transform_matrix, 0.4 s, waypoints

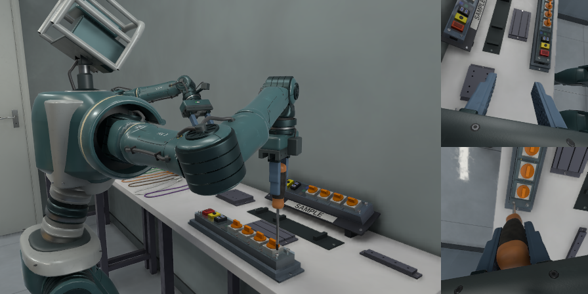R 321 -410 1060, 1 1 -100, 92 39 1, 29. L 457 105 1122, 0 -66 -75, -100 1 0, 50. Base. Camera -197 -939 1288, 56 81 -18, 82 -57 -1
right matrix: -0.393 0.920 0.007 0.321 0.920 0.393 0.006 -0.410 0.003 0.009 -1.000 1.060; gripper: 0.029
left matrix: -0.003 -1.000 -0.005 0.457 -0.750 0.005 -0.662 0.105 0.662 0.001 -0.750 1.122; gripper: 0.050
base: 0.000 0.000 0.000

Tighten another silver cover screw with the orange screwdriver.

right matrix: -0.925 0.381 -0.002 0.321 0.381 0.925 0.002 -0.409 0.003 0.001 -1.000 1.053; gripper: 0.000
